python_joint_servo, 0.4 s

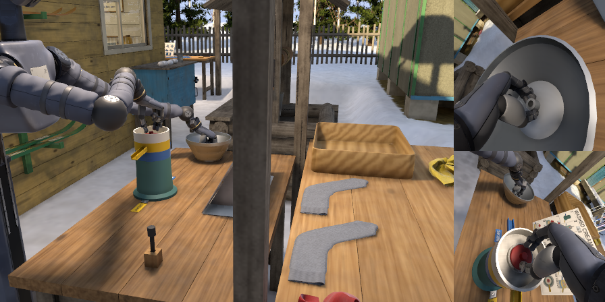R joints 73 8 -80 107 48 -77 50, 433 144 259, 0 0 -100, 68 73 0, 29, tips 15 25 125, 24 69 126, 7 69 125, -10 40 66, -22 39 59. L joints 42 40 -25 36 55 -41 -14, 640 553 34, 0 0 -100, -98 -19 0, 16, tips 15 -29 124, 24 -60 125, 6 -59 125, -10 -40 59, -21 -40 53. Torso joints 729. Base. Camera 669 -1314 614, 3 96 -29, 100 -3 -1
right.servo_j([1.278, 0.131, -1.404, 1.867, 0.832, -1.345, 0.873])
right.gripper.move(0.029)
right.move_thumb(0.015, 0.025, 0.125)
right.move_index(0.024, 0.069, 0.126)
right.move_middle(0.007, 0.069, 0.125)
right.move_ring(-0.010, 0.040, 0.066)
right.move_little(-0.022, 0.039, 0.059)
left.servo_j([0.742, 0.696, -0.429, 0.620, 0.956, -0.718, -0.238])
left.gripper.move(0.016)
left.move_thumb(0.015, -0.029, 0.124)
left.move_index(0.024, -0.060, 0.125)
left.move_middle(0.006, -0.059, 0.125)
left.move_ring(-0.010, -0.040, 0.059)
left.move_little(-0.021, -0.040, 0.053)
torso.move(0.729)
base.move(0.000, 0.000, 0.000)

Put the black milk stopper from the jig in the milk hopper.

right.servo_j([1.321, 0.288, -1.344, 1.981, 0.942, -1.346, 0.804])
right.gripper.move(0.036)
right.move_thumb(0.015, 0.022, 0.125)
right.move_index(0.023, 0.072, 0.126)
right.move_middle(0.007, 0.072, 0.125)
right.move_little(-0.021, 0.039, 0.058)
left.servo_j([0.573, 0.864, -0.409, 1.118, 0.992, -0.908, -0.107])
left.gripper.move(0.001)
left.move_thumb(0.016, -0.042, 0.121)
left.move_index(0.023, -0.052, 0.123)
left.move_middle(0.006, -0.054, 0.123)
left.move_ring(-0.010, -0.041, 0.056)
left.move_little(-0.021, -0.041, 0.052)
